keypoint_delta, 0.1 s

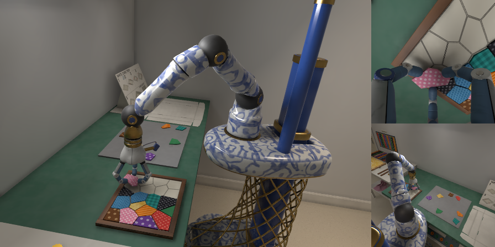R -141 564 752, 1 100 -1, 8 -1 -100, 42, tips 0 -30 133, 24 13 133, -26 14 133. Base. Camera 594, 3 40 92, 100 -9 0

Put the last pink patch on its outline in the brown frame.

R502500488498501481503500512t500503498i494500498m506497497 B500500500
